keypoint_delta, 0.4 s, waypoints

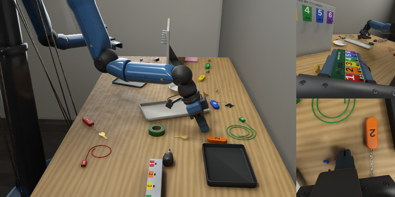R 203 599 1031, 41 91 -4, -12 1 -99, 2. L -175 475 1720, 70 0 -72, -72 0 -70, 37. Base. Camera 617, 0 42 91, 100 1 0

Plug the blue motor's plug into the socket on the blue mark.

R500497500500501496501501505 L500500500508500508492500493 B500500500
